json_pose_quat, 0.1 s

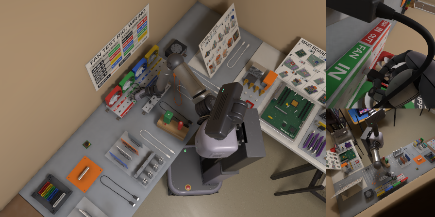R 463 -395 855, 64 -53 -56, 66 75 4, 3, tips 16 31 90, 15 55 92, 6 38 53, -8 36 47. Base. Camera 375 323 2443, -6 -36 -93, -100 5 5
{"arm": {"position": [0.463, -0.395, 0.855], "rotation": [0.447, 0.320, 0.822, -0.148], "gripper": 0.003, "thumb": [0.016, 0.031, 0.090], "index": [0.015, 0.055, 0.092], "middle": [0.006, 0.038, 0.053], "ring": [-0.008, 0.036, 0.047]}, "base": [0.000, 0.000, 0.000]}

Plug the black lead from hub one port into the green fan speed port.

{"arm": {"position": [0.463, -0.395, 0.853], "gripper": 0.000, "thumb": [0.021, 0.059, 0.063], "index": [0.023, 0.021, 0.062], "middle": [0.006, 0.038, 0.052]}}
